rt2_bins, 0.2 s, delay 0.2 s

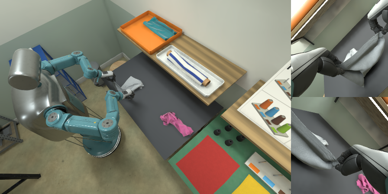R 495 -207 128, 9 0 -100, 99 4 9, 0, tips 15 47 121, 22 53 124, 4 53 123. L 471 5 172, 11 -1 -99, -99 8 -12, 0, tips 14 -43 124, 22 -54 126, 4 -48 126. Base. Camera 367 -798 1073, 21 47 -86, 79 -59 -13

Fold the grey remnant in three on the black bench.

0 129 135 149 127 123 131 255 128 128 128 128 128 128 128 128 128 132 137 141 127 123 128 255 128 128 128 128 128 128 128 128 128 128 128 128
